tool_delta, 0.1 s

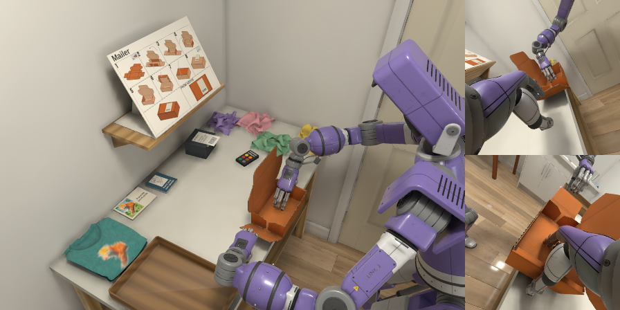R 233 1074 1021, 3 100 7, -52 7 -85, 96, tips 16 -8 123, 21 106 124, 4 107 125, -13 107 122. L 65 1000 713, 13 91 38, -30 41 -86, 52, tips 15 -14 124, 21 -81 125, 4 -81 125, -12 -81 122. Base. Camera 1875, 0 64 77, 100 -1 0

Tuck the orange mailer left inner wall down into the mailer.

R501500505502501500500t499499500i500499500m500502501r500500500 L499497515512500500501t500502500i500501500m500500500r500500500 B500500500
